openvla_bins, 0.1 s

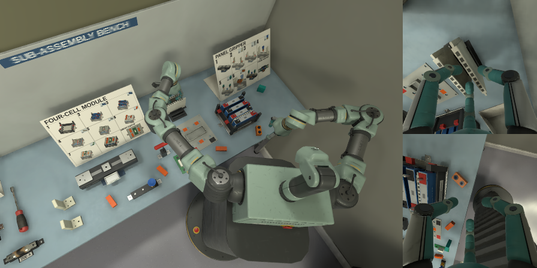R 370 -12 1195, -14 22 96, 22 96 -18, 52, tips 0 -34 147, 29 17 146, -29 17 146. L -164 -204 1301, -10 40 91, -52 -80 30, 34, tips 0 25 146, 22 -13 147, -21 -13 147. Base. Camera 1218, 10 -40 -91

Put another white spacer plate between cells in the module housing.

128 128 128 128 128 128 93 128 128 128 128 128 128 128 128 128 128 128 128 128 128 128 62 128 128 128 128 128 128 128 128 128 128 128 128
